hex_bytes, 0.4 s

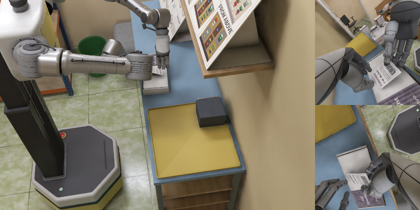R -134 1276 1303, 76 41 50, -25 90 -36, 23, tips 15 31 134, 25 70 136, 6 70 135, -11 71 131. L -58 1266 1316, 0 100 -3, -5 3 100, 23, tips 15 -31 135, 25 -70 136, 6 -70 135, -11 -71 131. Base. Camera 2170, -5 77 64, 100 6 0

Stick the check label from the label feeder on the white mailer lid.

81688D88E73979C897C5B8008008008007F97F28008008008008008007FF7FD8AD800800800C60800800800800800800800800800800800800800800800
